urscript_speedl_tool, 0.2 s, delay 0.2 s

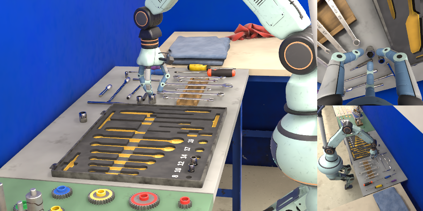R -48 571 1733, 0 100 0, -96 0 -29, 35, tips 0 -26 147, 22 13 147, -22 13 147. Base. Camera 1423, -2 34 94, 100 5 0

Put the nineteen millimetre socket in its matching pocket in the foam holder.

speedl(in_tool([0.000, 0.000, 0.046, 0.00, 0.00, 0.00]), a=5)
rq_move(202)
set_thumb([0.000, 0.031, 0.000])
set_index([-0.024, -0.008, -0.002])
set_middle([0.020, -0.017, -0.003])
set_base([0.000, 0.000, 0.00])
